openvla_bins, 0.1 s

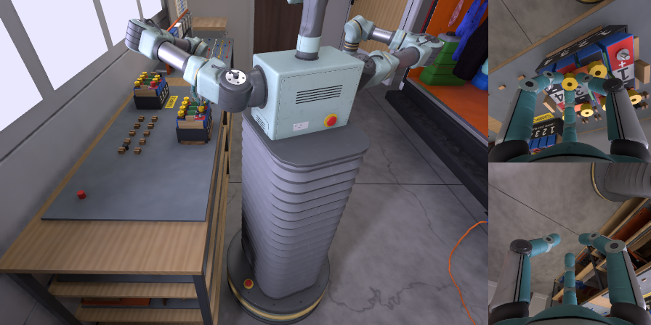R 468 -384 1249, -1 77 64, -100 0 -2, 34, tips 0 -25 146, 22 12 147, -22 12 147. L -196 -286 1230, -1 77 64, 6 64 -77, 23, tips 0 20 147, 17 -10 147, -17 -10 147. Base. Camera 729, 1 -77 -64

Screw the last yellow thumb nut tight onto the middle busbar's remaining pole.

128 128 128 128 128 128 62 128 128 128 128 128 128 128 128 128 128 127 127 128 128 128 46 128 128 128 128 128 128 128 128 128 128 128 128
